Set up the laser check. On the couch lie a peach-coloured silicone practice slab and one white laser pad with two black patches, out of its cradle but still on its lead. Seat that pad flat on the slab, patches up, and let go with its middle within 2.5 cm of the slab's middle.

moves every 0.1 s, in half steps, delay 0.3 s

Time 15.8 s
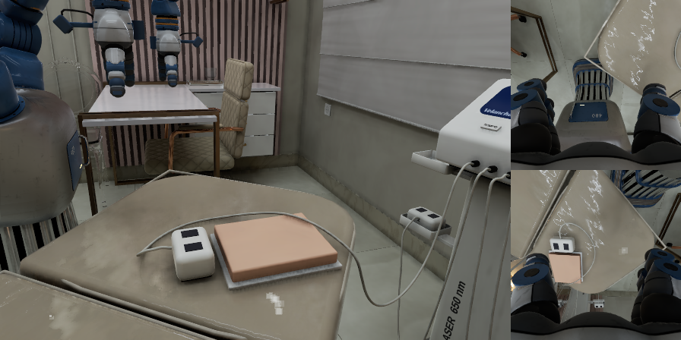C520 R439518411500600500470500595115t500428616i515570617m485570617e373424404 L443524493500600500530500405115t500572616i515429617m485429617e377433511

hold
R503502497
R510506490
R518518478501500496500
R527530465503500491500
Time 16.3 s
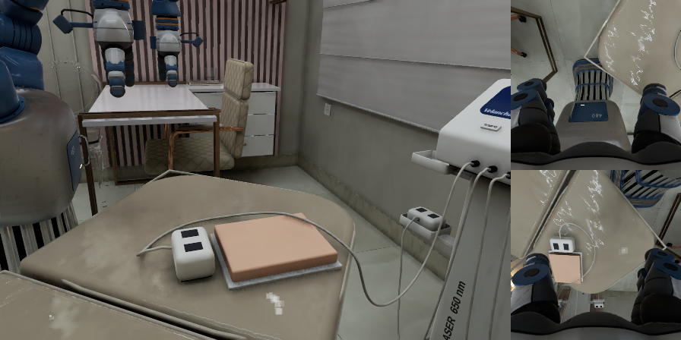C520 R439518411500600500470500595115t500428616i515570617m485570617e373424404 L443524493500600500530500405115t500572616i515429617m485429617e377433511

R535544453504500490500
R539558446505500486500
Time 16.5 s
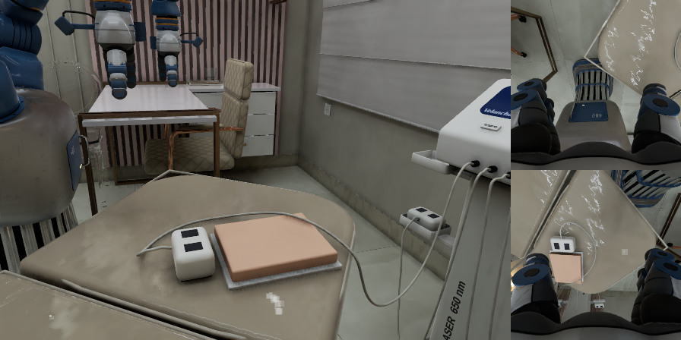C520 R441520408501600500470500595115t500428616i515570617m485570617e375425404 L443524493500600500530500405115t500572616i515429617m485429617e377433511

R540568442505498483500
R539572443505498483500
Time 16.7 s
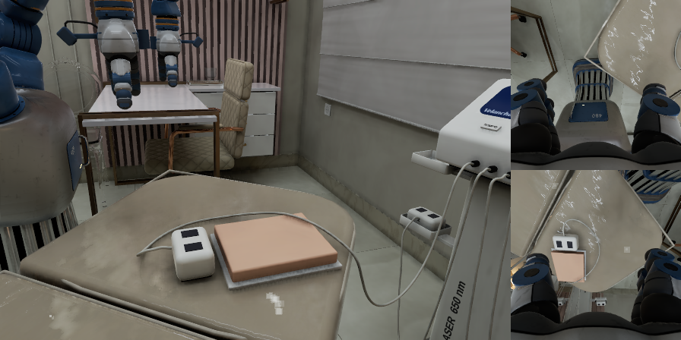C520 R444523405504600501470500595115t500428616i515570617m485570617e377425404 L443524493500600500530500405115t500572616i515429617m485429617e377433511

R538574448505500483500
R538578450505500483500
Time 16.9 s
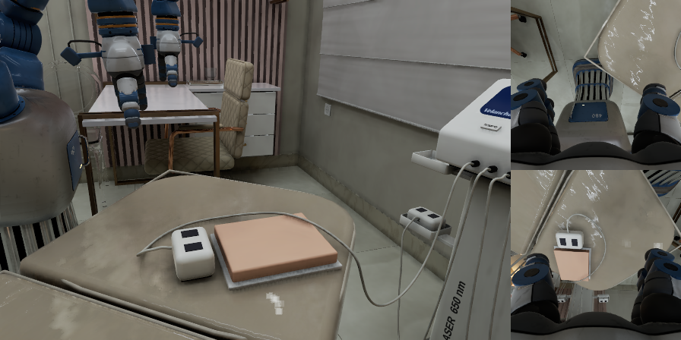C520 R449530399509600504470499595115t500428616i515570617m485570617e382427403 L443524493500600500530500405115t500572616i515429617m485429617e377433511

R539580455505498483500
R538582459505498483500
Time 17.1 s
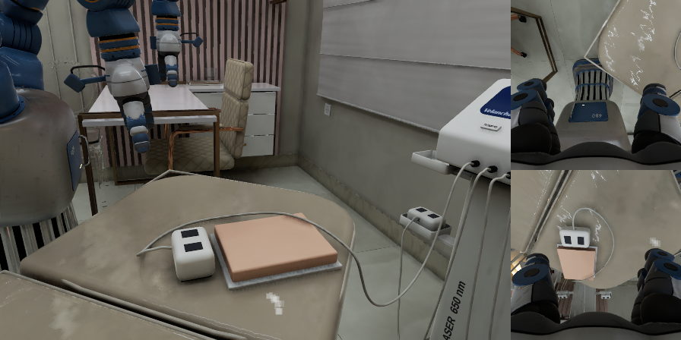C520 R454540392516598506469499595115t500428616i515570617m485570617e391433400 L443524493500600500530500405115t500572616i515429617m485429617e377433511

R537574466504500484500
R533564476504500487500
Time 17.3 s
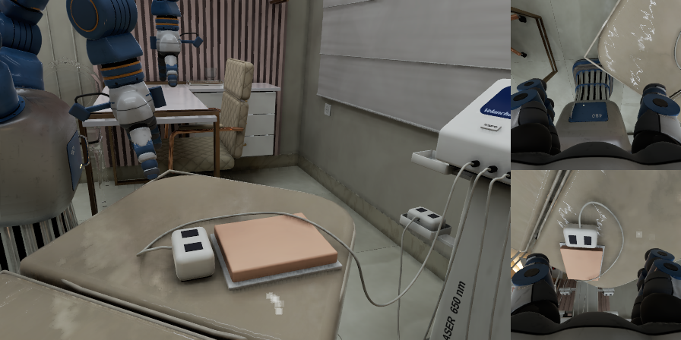C520 R457547388521598508469499595115t500428616i515570617m485570617e393436398 L443524493500600500530500405115t500572616i515429617m485429617e377433511

R526548486504500490500
R518532492
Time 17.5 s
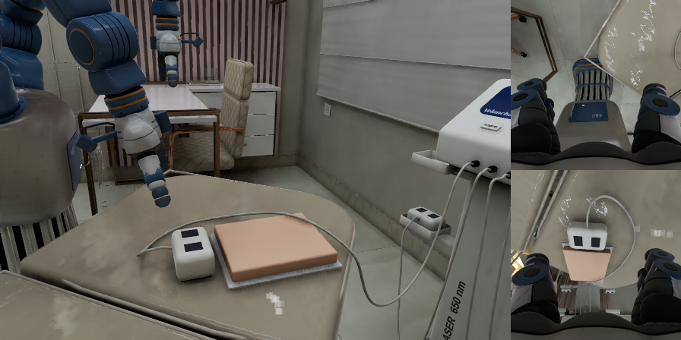C520 R461556383526596510468499595115t500428616i515570617m485570617e399442392 L443524493500600500530500405115t500572616i515429617m485429617e377433511

R511518497500500497500
R506510500
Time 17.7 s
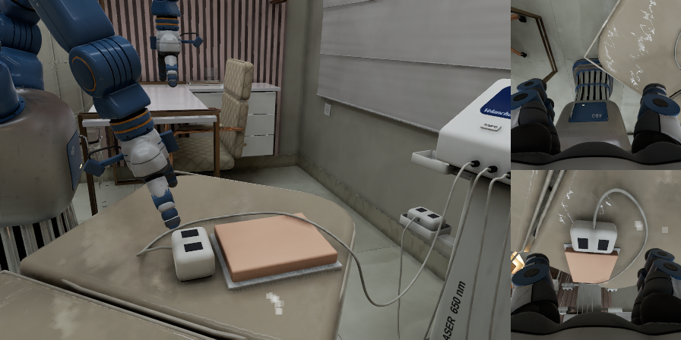C520 R466564381531594512468499595115t500428616i515570617m485570617e403451386 L443524493500600500530500405115t500572616i515429617m485429617e377433511

R503504500
hold
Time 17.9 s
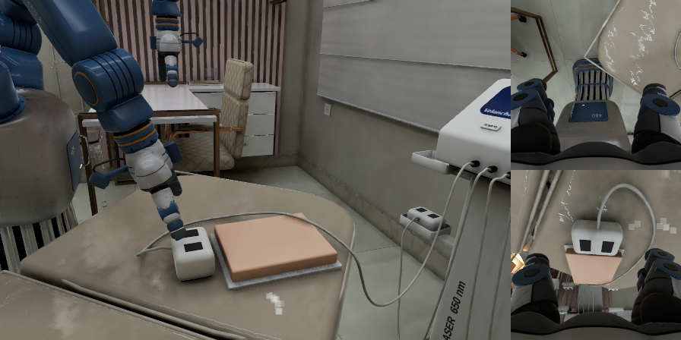C520 R467566380531594512468499595115t500428616i515570617m485570617e403453385 L443524493500600500530500405115t500572616i515429617m485429617e377433511

hold
hold
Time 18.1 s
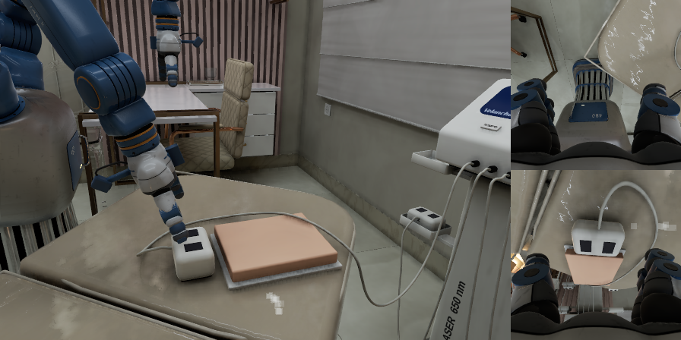C520 R467567380532594512468499595115t500428616i515570617m485570617e404454384 L443524493500600500530500405115t500572616i515429617m485429617e377433511

hold
R504508501
R509522505501500499500
R514540508504502498500
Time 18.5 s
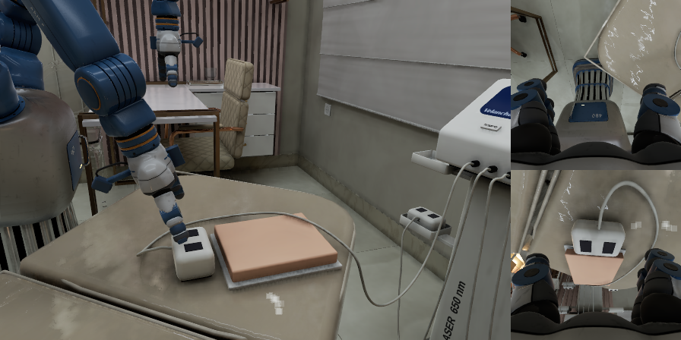C520 R467567380532594512468499595115t500428616i515570617m485570617e404454385 L443524493500600500530500405115t500572616i515429617m485429617e377433511

R519552509507504498500
R519552509
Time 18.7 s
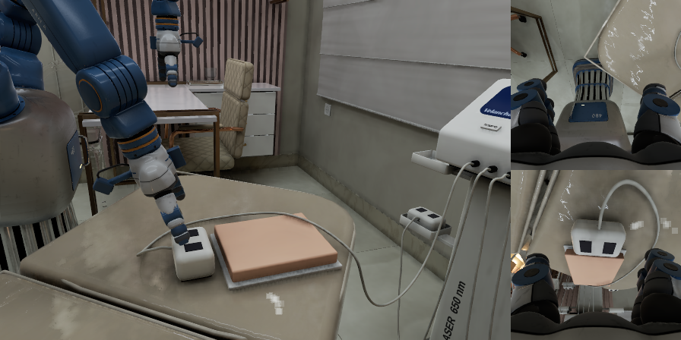C520 R468568381532594512468499595115t500428616i515570617m485570617e405455384 L443524493500600500530500405115t500572616i515429617m485429617e377433511

R517546508
R513534507
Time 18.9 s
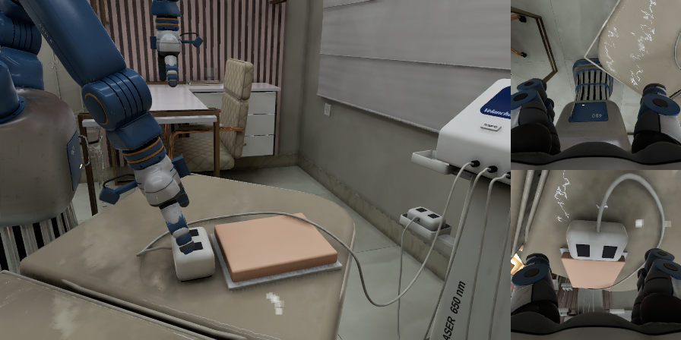C520 R470575382533593514469497595115t500428616i515570617m485570617e408461382 L443524493500600500530500405115t500572616i515429617m485429617e377433511

R507522504
R504510501
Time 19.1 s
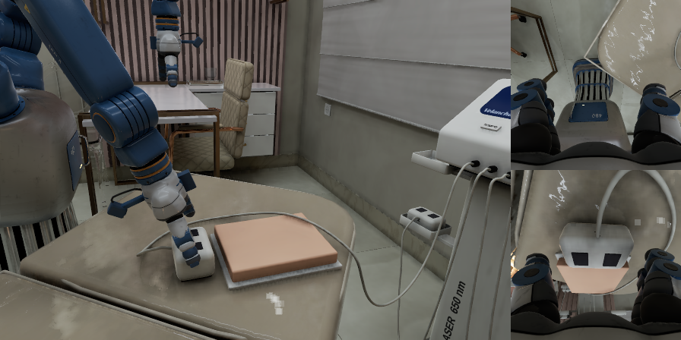C520 R472579383533593514470496595115t500428616i515570617m485570617e409464382 L443524493500600500530500405115t500572616i515429617m485429617e377433511

hold
hold
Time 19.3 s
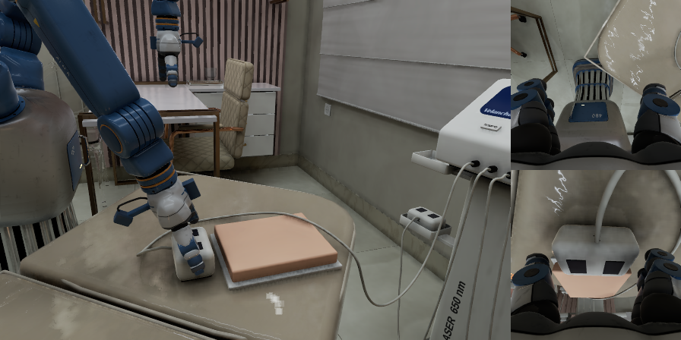C520 R473583383533593514470496595115t500428616i515570617m485570617e412468381 L443524493500600500530500405115t500572616i515429617m485429617e377433511

Rt500501500i500497500m500497500
Rt500508500i500492500m500492500
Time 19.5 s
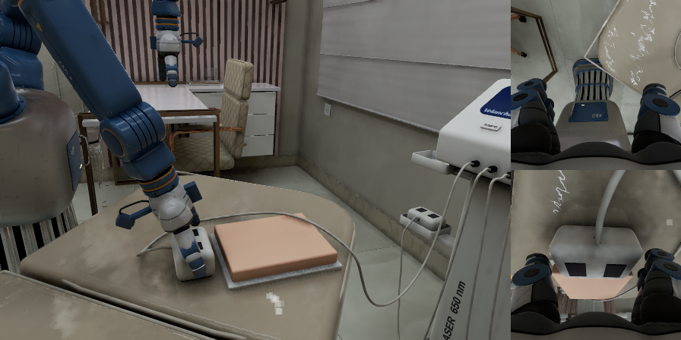C520 R474583383533593514470496595115t500428616i515570617m485570617e412469381 L443524493500600500530500405115t500572616i515429617m485429617e377433511

Rt500512500i500488500m500488500
Rt500511499i500489499m500489499
Rt500508499i500490499m500490499
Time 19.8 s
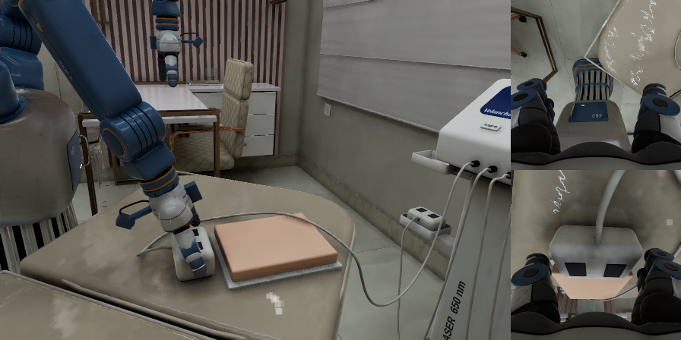C520 R474583383533593514470496595114t500430616i515567618m485567618e412469381 L443524493500600500530500405115t500572616i515429617m485429617e377433511

Rt500499501i500501501m500501501
Rt500505503i500498502m500498502
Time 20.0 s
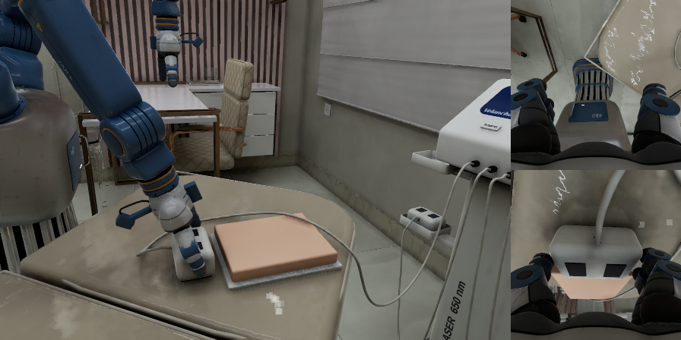C520 R474583383533593514470496595099t500438616i515560618m485560618e412469381 L443524493500600500530500405115t500572616i515429617m485429617e377433511

Rt500511504i500494503m500494503
Ri500492502m500492502
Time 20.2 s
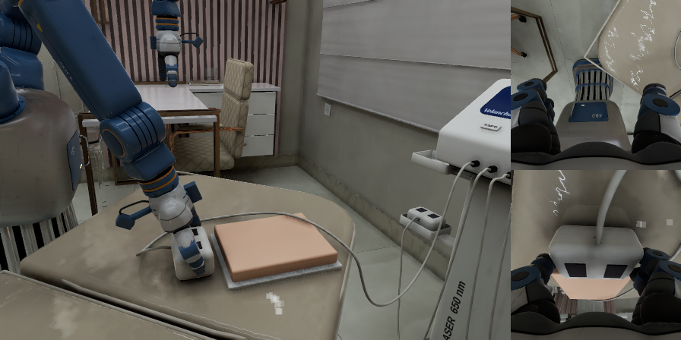C520 R474583383533593514470496595098t500438615i515559617m485559617e412469381 L443524493500600500530500405115t500572616i515429617m485429617e377433511

Rt500512501i500489501m500490501
Rm500489501
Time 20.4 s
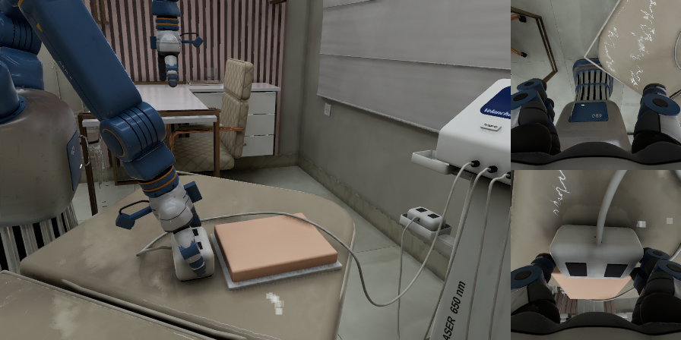C520 R474583383533593514470496595098t500439617i515560618m485560618e412469381 L443524493500600500530500405115t500572616i515429617m485429617e377433511

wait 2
R499488499
R500472500500502500500
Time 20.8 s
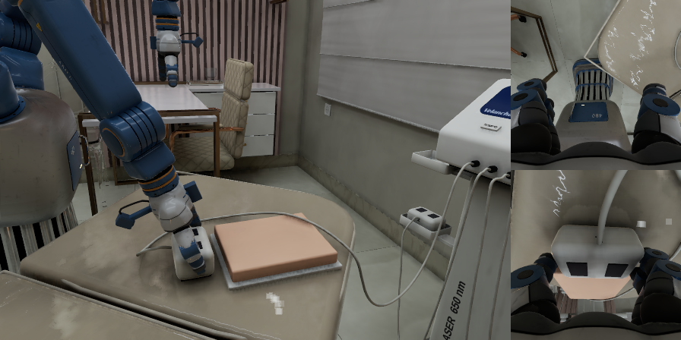C520 R474583383533593514470496595096t500441617i515559618m485559618e412469381 L443524493500600500530500405115t500572616i515429617m485429617e377433511

R501450501500508500500
R503434500500516500500
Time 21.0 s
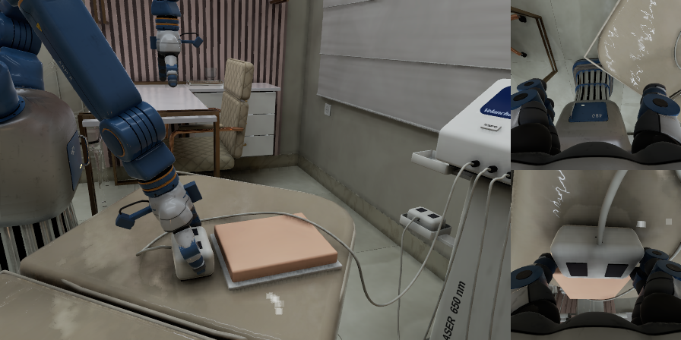C520 R474583383533593514470496595096t500441617i515559618m485559618e412469381 L443524493500600500530500405115t500572616i515429617m485429617e377433511

R504432501501526501500
R507440501501532501500
